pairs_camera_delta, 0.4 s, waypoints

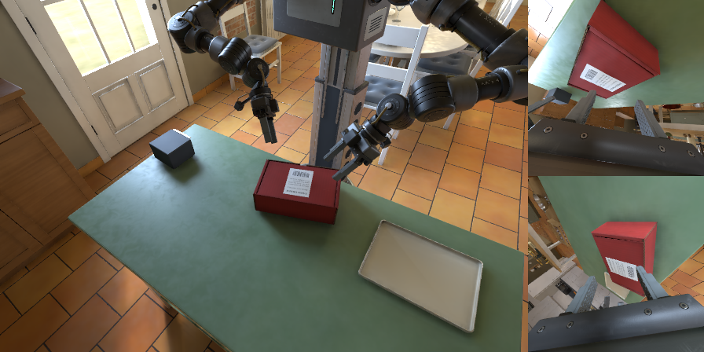R 22 -115 859, 24 97 3, 24 -8 97, 70. L 193 -26 773, -62 62 49, 15 70 -70, 68. Camera 1509, -6 -70 -71

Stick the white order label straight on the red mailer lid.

R: position x=-1 y=+1 z=+0 rotation rx=+0.0 ry=+0.1 rz=+0.0 | L: position x=-48 y=+16 z=+38 rotation rx=+0.1 ry=+0.3 rz=-0.1 grip=-62
